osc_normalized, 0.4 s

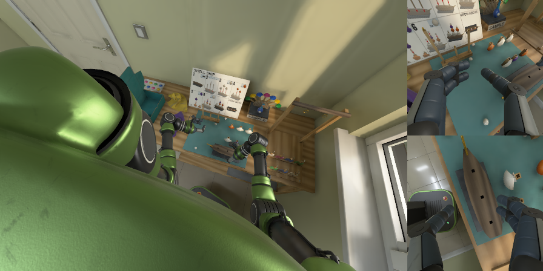R 437 69 891, 8 42 -90, 100 -1 9, 78, tips 0 -48 146, 12 47 147, -12 47 147. L 480 312 960, 77 -28 -58, -34 -94 0, 21, tips 0 19 145, 12 -18 147, -12 -18 147. Base. Camera 82 43 1780, 37 24 -90, 55 -84 0

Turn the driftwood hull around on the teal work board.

[0.005, -0.016, -0.001, 0.000, 0.000, 0.000, -0.24, 0.000, 0.000, 0.000, 0.000, 0.000, 0.000, 0.000, 0.000, 0.000, 0.005, -0.018, 0.003, 0.000, 0.000, 0.000, 0.66, 0.000, 0.000, 0.000, 0.000, 0.000, 0.000, 0.000, 0.000, 0.000, 0.232, -0.448, 0.308]
